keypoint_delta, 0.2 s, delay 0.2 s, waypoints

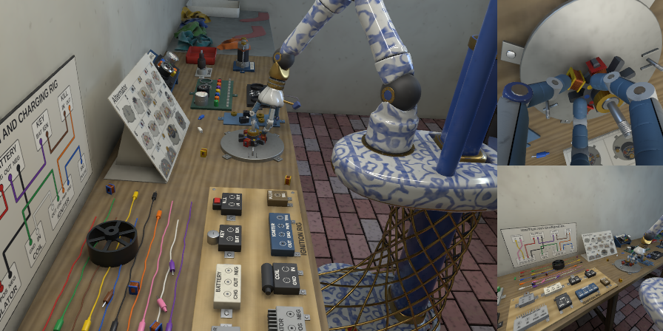R 88 685 1392, -21 96 -19, -72 -29 -63, 26, tips 0 -20 147, 19 11 146, -19 11 146. Base. Camera 743, 3 52 86, 100 -5 0

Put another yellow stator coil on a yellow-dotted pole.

R492500493497499495503501501t500500500i500500500m500500500 B500499500
